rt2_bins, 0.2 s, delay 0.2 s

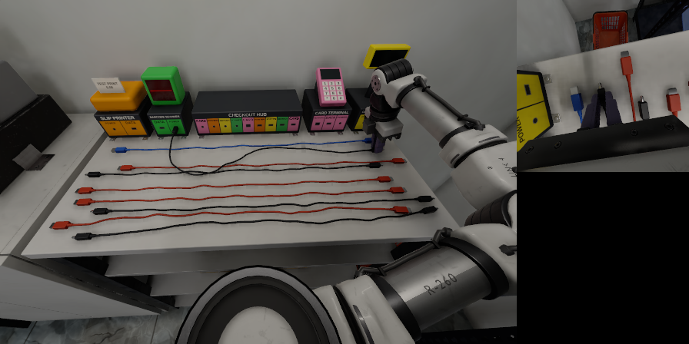R 713 -373 20, 2 -29 -96, -100 -8 1, 11. Base. Head 0 49. Camera 248 0 429, 66 0 -75, 0 -100 0

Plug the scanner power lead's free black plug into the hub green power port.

0 127 144 150 128 128 145 254 128 128 128 128 128
